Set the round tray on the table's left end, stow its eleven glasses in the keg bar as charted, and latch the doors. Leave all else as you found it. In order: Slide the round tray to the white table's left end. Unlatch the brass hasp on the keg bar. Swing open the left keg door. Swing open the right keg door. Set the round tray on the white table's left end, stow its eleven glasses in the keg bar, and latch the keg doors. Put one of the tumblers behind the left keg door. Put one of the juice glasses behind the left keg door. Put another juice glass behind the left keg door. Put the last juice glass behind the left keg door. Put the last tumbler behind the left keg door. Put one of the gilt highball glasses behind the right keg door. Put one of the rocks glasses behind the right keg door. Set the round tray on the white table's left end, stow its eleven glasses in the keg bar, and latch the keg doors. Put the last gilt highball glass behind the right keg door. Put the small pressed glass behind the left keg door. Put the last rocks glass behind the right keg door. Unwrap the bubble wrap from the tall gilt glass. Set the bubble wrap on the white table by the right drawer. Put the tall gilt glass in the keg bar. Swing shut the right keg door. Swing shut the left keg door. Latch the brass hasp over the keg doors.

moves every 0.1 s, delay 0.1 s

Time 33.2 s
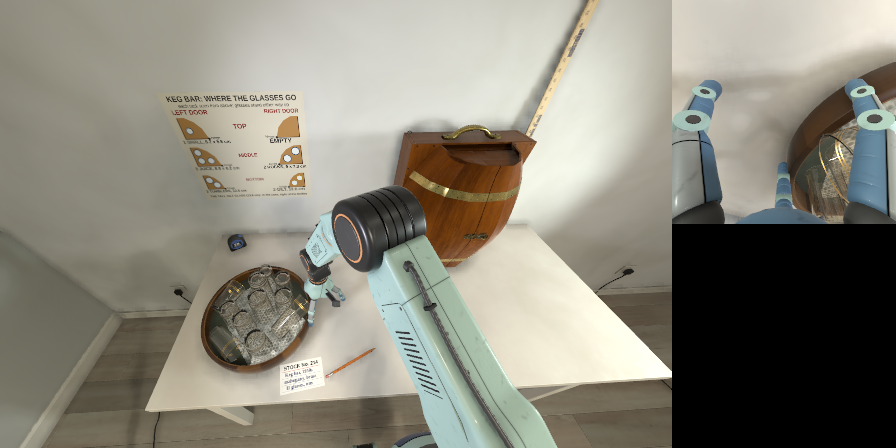C543 R485687349500600500401500487142t500418647i571541647m426543645e512553308 E497543

R484500477500509500500i500511497m506505501
R485500478500508500500m506504501
R486500479500508500500i500509497m507503502
R486500480500508500500m507502502
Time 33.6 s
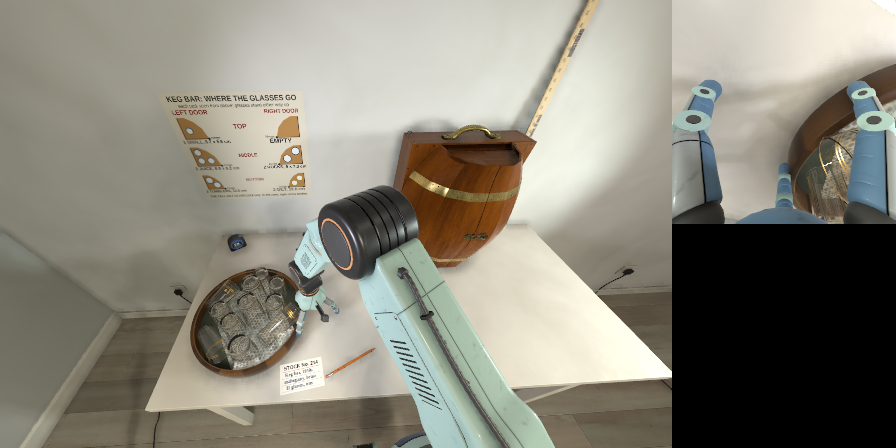C543 R479687341500600500400500498142t500418647i570543646m426544645e508551304 E497543

R486500479500508500500i501508497m508502502
R486500479500508500500i501507497m508502502
R489500484500505500500m509502502
R493500493500502501500i502506498m508503502
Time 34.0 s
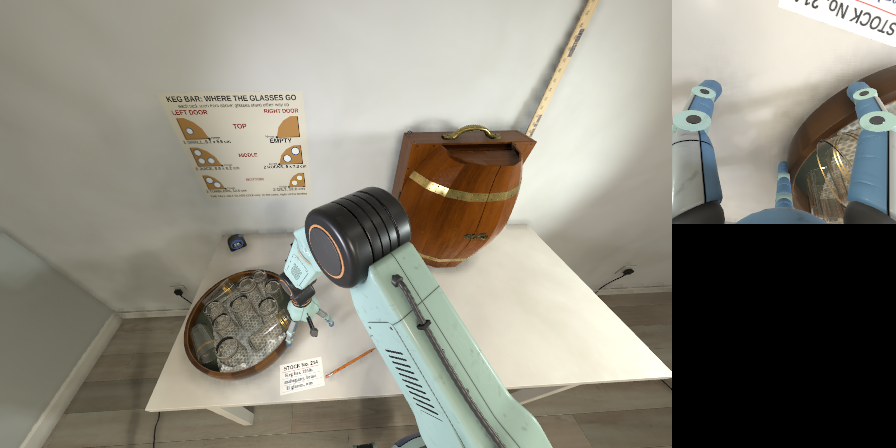C542 R475687333500600500400500509142t500418647i569543646m428541646e505550301 E497543

Rm508503502
hold
Rt500501500i501504499m508503502
R507497500t500512500i490494500m513495500
